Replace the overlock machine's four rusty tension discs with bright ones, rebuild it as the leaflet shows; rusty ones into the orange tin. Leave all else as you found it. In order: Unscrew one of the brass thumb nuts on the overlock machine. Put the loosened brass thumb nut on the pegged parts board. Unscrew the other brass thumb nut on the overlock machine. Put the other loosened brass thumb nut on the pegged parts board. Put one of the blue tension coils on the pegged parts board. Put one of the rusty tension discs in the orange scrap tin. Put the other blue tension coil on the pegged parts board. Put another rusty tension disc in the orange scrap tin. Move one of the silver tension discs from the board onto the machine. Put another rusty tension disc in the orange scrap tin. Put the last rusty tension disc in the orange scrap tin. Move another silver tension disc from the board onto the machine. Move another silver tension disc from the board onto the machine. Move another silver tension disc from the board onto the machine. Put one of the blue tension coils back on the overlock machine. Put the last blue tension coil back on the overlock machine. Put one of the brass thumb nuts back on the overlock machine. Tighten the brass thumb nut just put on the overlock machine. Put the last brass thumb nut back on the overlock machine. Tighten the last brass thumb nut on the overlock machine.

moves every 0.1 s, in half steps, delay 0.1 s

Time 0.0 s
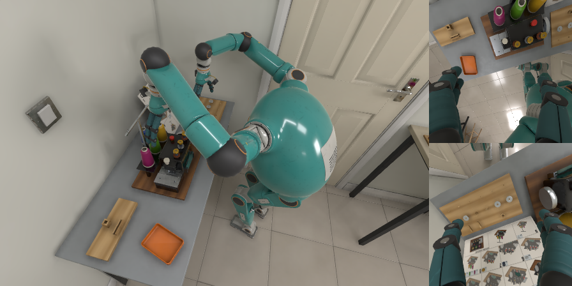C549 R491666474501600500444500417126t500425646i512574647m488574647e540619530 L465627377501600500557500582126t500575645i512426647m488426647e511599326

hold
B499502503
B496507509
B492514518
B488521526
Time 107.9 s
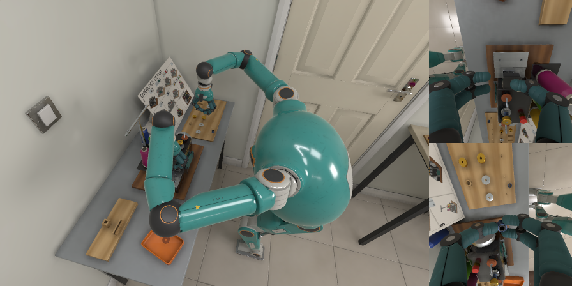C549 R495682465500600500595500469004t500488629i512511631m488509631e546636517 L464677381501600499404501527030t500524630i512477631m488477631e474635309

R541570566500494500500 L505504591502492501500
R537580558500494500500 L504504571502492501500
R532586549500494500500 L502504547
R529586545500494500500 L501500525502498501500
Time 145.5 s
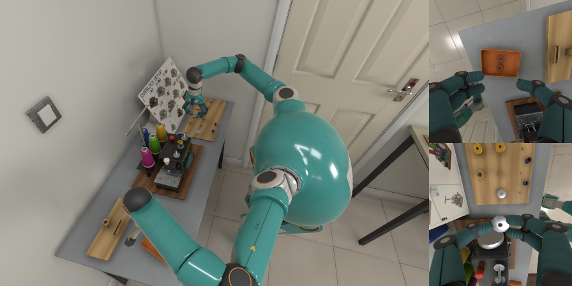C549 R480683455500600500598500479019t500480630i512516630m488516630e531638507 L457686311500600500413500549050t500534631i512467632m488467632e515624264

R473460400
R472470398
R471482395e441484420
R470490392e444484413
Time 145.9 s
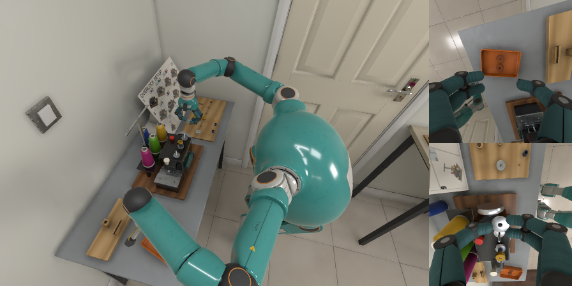C549 R474676433501600500598500478019t500480630i512516630m488516630e517634491 L457686311500600500413500549050t500534631i512467632m488467632e515624264

R472496393e451488412
R471500395
R470500397
R473502400
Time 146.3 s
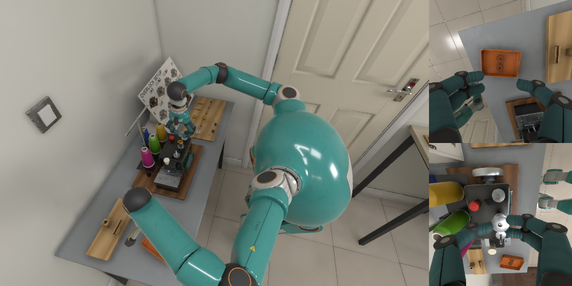C549 R468675412501600500598499478019t500480630i512516630m488516630e509633476 L457686311500600500413500549050t500534631i512467632m488467632e515624264

R480502422
R486500447
R492500474
R497500492
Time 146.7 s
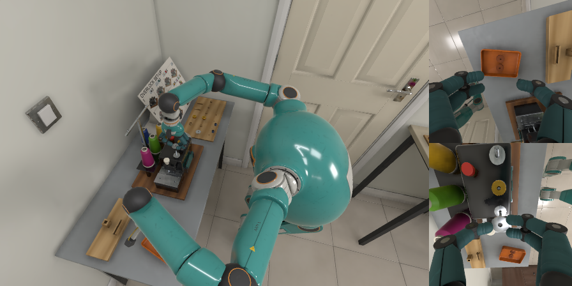C549 R465675397501600500598499478019t500480630i512516630m488516630e505632458 L457686311500600500413500549050t500534631i512467632m488467632e515624264

R500500500499500502500
hold
R500500500
R500502500t500504498i500498500
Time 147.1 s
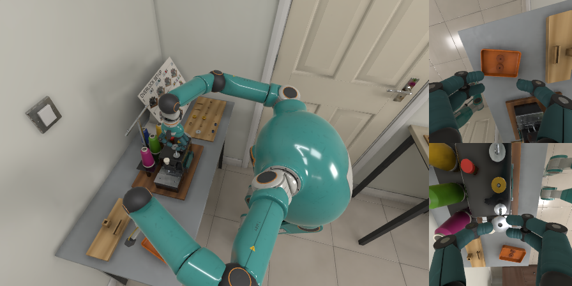C549 R465675396500600500598500478019t500480630i512516630m488516630e505632458 L457686311500600500413500549050t500534631i512467632m488467632e515624264

R501512503
R500522504
R500528504
R501530503
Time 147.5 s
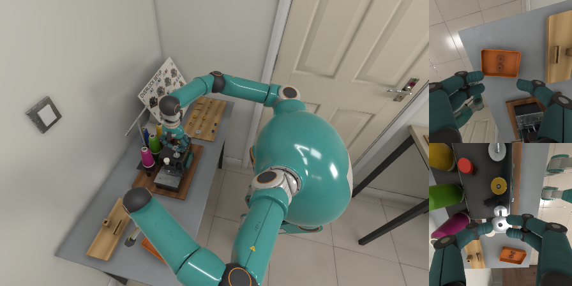C549 R465680397500600500598500478019t500480630i512516631m488516630e504635459 L457686311500600500413500549050t500534631i512467632m488467632e515624264

R501524503e501506507
R500518500
R500520500
R500526500500498500500
